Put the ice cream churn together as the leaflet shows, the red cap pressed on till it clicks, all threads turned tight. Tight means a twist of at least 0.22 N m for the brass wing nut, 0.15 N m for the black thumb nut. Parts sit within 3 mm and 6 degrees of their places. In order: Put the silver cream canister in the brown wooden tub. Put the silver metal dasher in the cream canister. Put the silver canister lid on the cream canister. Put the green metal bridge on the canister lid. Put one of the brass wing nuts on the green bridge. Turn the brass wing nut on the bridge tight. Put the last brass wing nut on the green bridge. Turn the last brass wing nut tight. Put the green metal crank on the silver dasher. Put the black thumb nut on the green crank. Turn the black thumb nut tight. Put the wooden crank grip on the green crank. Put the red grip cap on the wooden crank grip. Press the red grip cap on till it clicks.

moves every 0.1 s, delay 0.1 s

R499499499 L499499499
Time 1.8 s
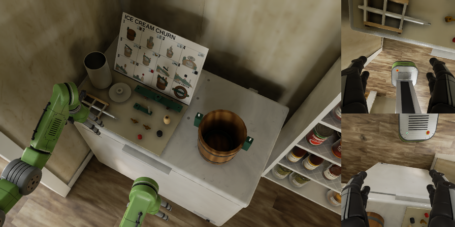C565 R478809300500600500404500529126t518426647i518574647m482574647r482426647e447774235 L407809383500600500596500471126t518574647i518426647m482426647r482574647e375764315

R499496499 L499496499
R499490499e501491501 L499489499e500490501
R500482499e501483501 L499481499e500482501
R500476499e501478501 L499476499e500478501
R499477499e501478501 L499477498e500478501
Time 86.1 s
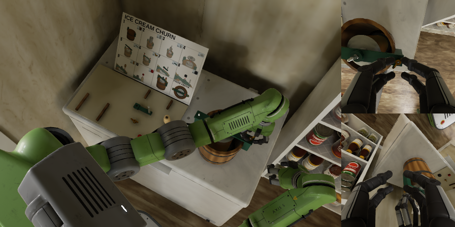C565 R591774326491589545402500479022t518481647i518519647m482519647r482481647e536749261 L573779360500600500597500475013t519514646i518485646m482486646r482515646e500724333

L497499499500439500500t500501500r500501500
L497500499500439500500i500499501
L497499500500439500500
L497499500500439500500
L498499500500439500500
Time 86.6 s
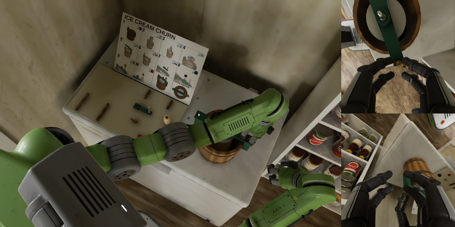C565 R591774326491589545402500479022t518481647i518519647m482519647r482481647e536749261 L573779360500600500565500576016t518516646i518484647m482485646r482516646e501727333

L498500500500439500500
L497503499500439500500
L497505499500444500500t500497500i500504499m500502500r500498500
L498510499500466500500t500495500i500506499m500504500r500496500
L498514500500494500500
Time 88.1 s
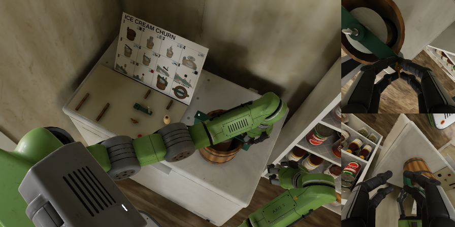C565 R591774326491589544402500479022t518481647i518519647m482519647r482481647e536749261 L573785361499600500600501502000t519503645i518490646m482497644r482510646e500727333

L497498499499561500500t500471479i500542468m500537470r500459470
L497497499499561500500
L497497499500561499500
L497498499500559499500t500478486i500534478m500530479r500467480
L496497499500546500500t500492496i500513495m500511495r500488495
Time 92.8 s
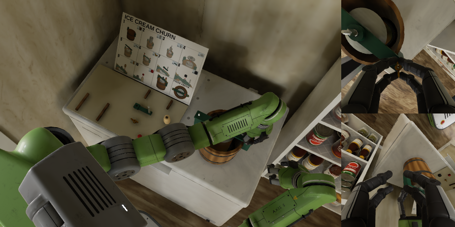C565 R591774326491589544402500479022t518481647i518519647m482519647r482481647e536749261 L573785360500600500599500512000t518505645i518492646m482495645r482508646e500728333

L497498499500556500500
L497498499499556500500t500472480
L497498499499556500500
L497498499500554499500t500478486i500535478m500533477r500466478
L497498499500543499500t500492496i500513494m500513494r500487494
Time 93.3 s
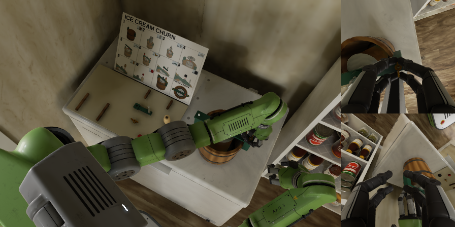C565 R591774326491589544402500479022t518481647i518519647m482519647r482481647e536749261 L573785360499600500562501421000t518505645i518492646m482495645r482508646e500724333

L497497499500528500500t500501500i500500501m500499500r500501500
L497493500499504500500t500501500i500499500
L497488499500481500500t500501500i500499500m500499500r500501500
L497485500500460500500t500501499i500499499m500499499r500501499
L497487499500446500500t500505499i500495499m500494499r500505499
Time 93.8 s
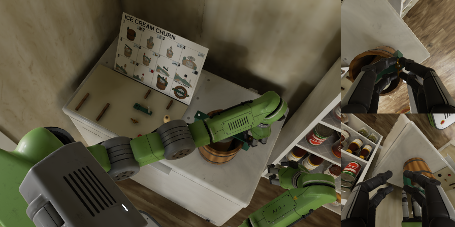C565 R591774326491589544402500479022t518481647i518519647m482519647r482481647e536749261 L573783361500600500535500406002t519508646i518490647m482492646r482510646e500723333

L497491500500440500500t500506501i500494500m500492500r500505500
L497496499500439500500t500506501
L498498500500439500500t500504501m500496501
L498499500500439500500
L498499500500439500500t500501501
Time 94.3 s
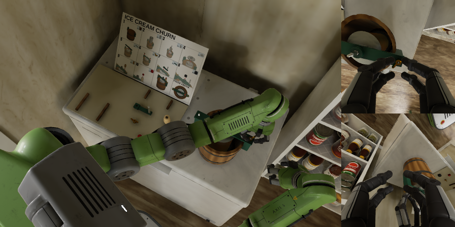C565 R591774326491589544402500479022t518481647i518519647m482519647r482481647e536749261 L573779360500600500599500485014t519514646i518485646m482485646r482515646e500725333

L497499499500439500500
L497498499500439500500
L497499499500439500500
L497500500500439500500r500501501
L498501500500439500500
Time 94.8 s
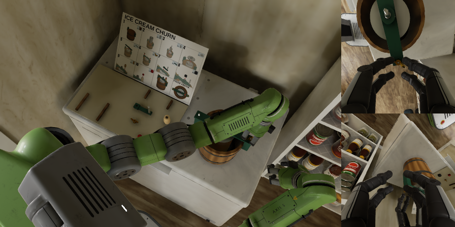C565 R591774326491589545402500479022t518481647i518519647m482519647r482481647e536749261 L573779360500600500556500583015t519515647i518484647m482485646r482515646e501728333

L498502500500439500500
L497505499500444500500t500497500i500503500m500502500r500497500
L497511499500466500500t500495500i500505500m500505500r500494500
L497515499500494500500t500495500
L498509500500526500500t500495500i500505500m500505500r500494500
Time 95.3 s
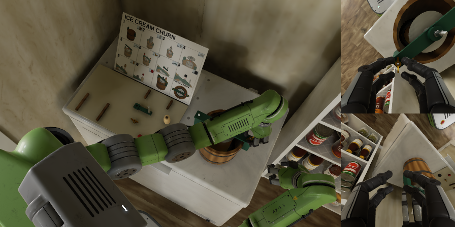C565 R591774326491589545402500479022t518481647i518519647m482519647r482481647e536749261 L573782360500600500464500593011t519513647i518486647m482486646r482514647e501730333

L497503500500549500500t500495500i500505500m500505500r500494500
L497499500500559500500t500495500i500501500m500505500r500498499
L497500499500561500500t500496500m500505500
L498499499500561500500t500494497i500511495m500508496r500488495
L498499499500561500500t500483490i500530484m500524486r500469483
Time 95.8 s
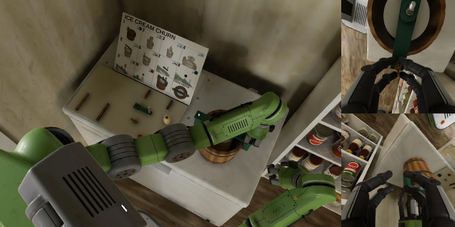C565 R591774326491589545402500479022t518481647i518519647m482519647r482481647e536749261 L573785361500600500542500591002t519506647i518488647m482493647r482511647e501729333

L497499499499561499500t500473481i500543469m500537472r500455468
L497499499499561499500t500470478i500545465m500541467r500454464
L497498499500561500500i500543466r500456465
L497498499500561500500
L497498499500561499500
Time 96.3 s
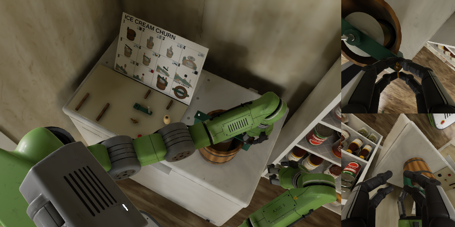C565 R591774326491589544402500479022t518481647i518519647m482519647r482481647e536749261 L573785361500600500600500501000t519504645i518492646m482494646r482507646e500728333

L496498499500561499500t500471480
L496498500500561500500
L497498500500558500500t500477486i500535477m500533478r500465477
L497498500500545500500t500492496i500514494m500513494r500487494
L497497500500529500500t500501500i500500501m500500501r500501500
